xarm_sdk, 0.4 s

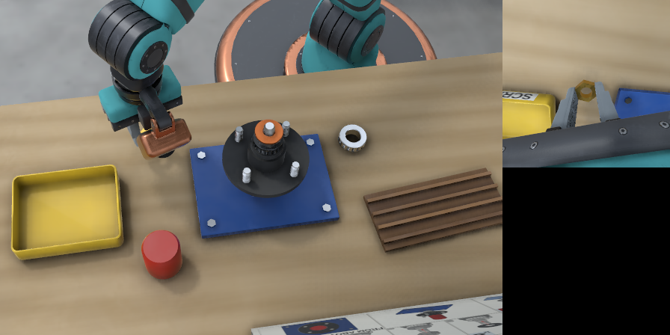R 466 -437 55, 0 0 -100, -39 92 0, 27. Base. Camera 1027 -364 909, -49 9 -87, 10 99 4
arm.set_servo_cartesian([465.7, -436.6, 55.1, 179.8, -0.1, -157.1])
arm.set_gripper_position(209)
base.move(0.0, 0.0, 0.0)

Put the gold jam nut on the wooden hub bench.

arm.set_servo_cartesian([464.5, -437.7, 13.3, 180.2, -0.1, -161.1])
arm.set_gripper_position(136)
